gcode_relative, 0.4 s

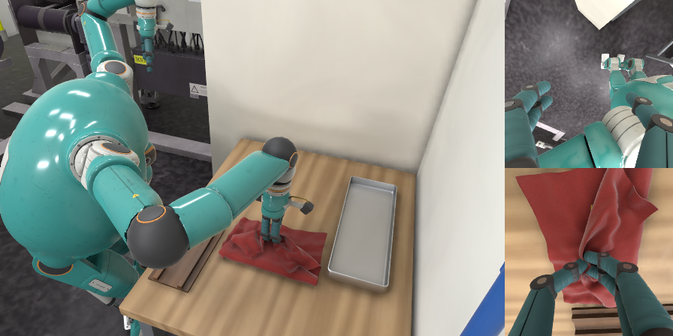R 425 -368 917, 0 0 -100, -59 -81 0, 0, tips 0 -10 145, 12 1 146, -12 2 146. L 197 327 1101, -10 -1 -99, -1 -100 1, 106, tips 0 62 145, 12 -61 146, -12 -61 146. Base. Camera 209 -950 1583, 21 77 -60, 97 -26 1

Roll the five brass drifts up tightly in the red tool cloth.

T1 G91 G1 X-4.8 Y-6.8 Z-12.9
T2 G91 G1 X0.0 Y0.0 Z0.0 A0.0 B0.0 C0.0 S106.9
